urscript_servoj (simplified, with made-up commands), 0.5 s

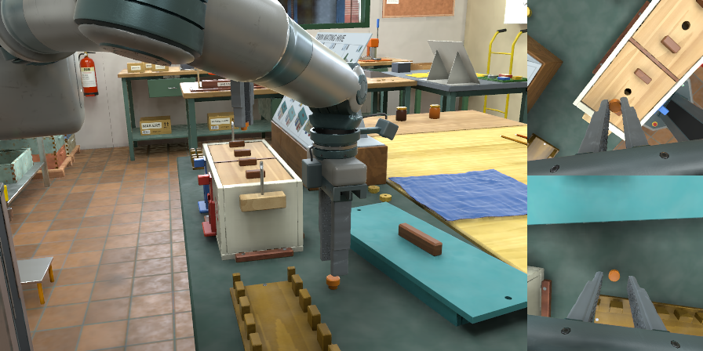R joints 104 78 -124 117 -97 71 49, 459 -478 50, 0 0 -100, -16 -99 0, 41. L joints 110 8 -104 112 -76 73 48, 458 -59 195, 0 1 -100, -79 -62 -1, 19. Torso joints 756. Base. Camera 131 -1086 393, 32 90 -29, 94 -35 -3
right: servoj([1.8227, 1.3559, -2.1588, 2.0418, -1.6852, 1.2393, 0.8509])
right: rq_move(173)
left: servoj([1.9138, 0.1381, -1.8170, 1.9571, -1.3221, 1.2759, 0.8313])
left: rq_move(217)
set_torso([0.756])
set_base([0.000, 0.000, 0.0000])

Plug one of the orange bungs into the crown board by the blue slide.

right: servoj([1.8234, 1.3564, -2.1583, 2.0431, -1.6850, 1.2398, 0.8515])
left: servoj([1.8709, 0.0785, -1.8415, 1.9690, -1.3812, 1.2355, 0.8769])
left: rq_move(253)
set_base([0.000, 0.000, 0.0004])
